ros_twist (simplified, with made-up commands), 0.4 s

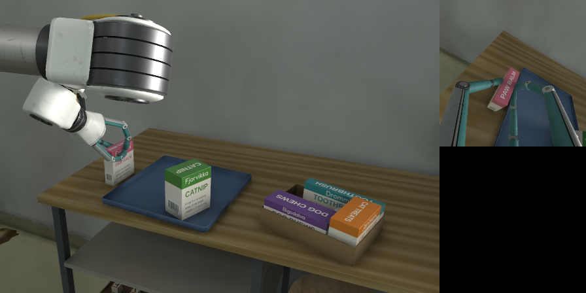R 507 -332 90, 78 -8 -62, -11 -99 -1, 18, tips 0 -31 199, 5 5 198, -6 5 198. Base. Camera -368 -848 510, 89 26 -38, 29 -96 4

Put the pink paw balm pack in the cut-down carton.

twist: {linear: {x: 0.002, y: -0.006, z: 0.051}, angular: {x: 0.00, y: 0.00, z: 0.00}}
gripper: {position: 0.003}
thumb: {thumb_x: 0.000, thumb_y: -0.002, thumb_z: 0.002}
index: {index_x: 0.004, index_y: -0.001, index_z: 0.002}
middle: {middle_x: -0.003, middle_y: -0.001, middle_z: 0.000}
cmd_vel: {linear: {x: 0.000, y: 0.000}, angular: {z: 0.000}}
